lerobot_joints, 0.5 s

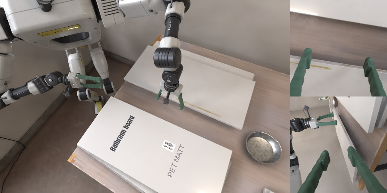R joints 75 33 -85 135 6 -31 -50, 402 111 151, 34 93 -14, -4 -14 -99, 44. L joints -26 133 51 90 -72 18 85, 620 459 115, 2 1 -100, -70 -71 -2, 124. Torso joints 300. Camera 1017 261 926, -50 8 -86, 27 96 -6
{"right_j1.pos": 75.4, "right_j2.pos": 32.7, "right_j3.pos": -85.4, "right_j4.pos": 134.8, "right_j5.pos": 5.9, "right_j6.pos": -31.4, "right_j7.pos": -49.7, "right_grip.pos": 36, "left_j1.pos": -25.9, "left_j2.pos": 132.7, "left_j3.pos": 50.6, "left_j4.pos": 89.8, "left_j5.pos": -71.8, "left_j6.pos": 17.6, "left_j7.pos": 84.6, "left_grip.pos": 100, "t1.pos": 300.1}

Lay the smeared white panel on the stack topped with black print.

{"right_j1.pos": 78.5, "right_j2.pos": 37.8, "right_j3.pos": -83.9, "right_j4.pos": 133.2, "right_j5.pos": 2.7, "right_j6.pos": -25.0, "right_j7.pos": -44.0, "right_grip.pos": 36, "left_j1.pos": -28.1, "left_j2.pos": 132.7, "left_j3.pos": 50.1, "left_j4.pos": 89.5, "left_j5.pos": -70.0, "left_j6.pos": 17.4, "left_j7.pos": 84.6, "left_grip.pos": 100, "t1.pos": 300.0}
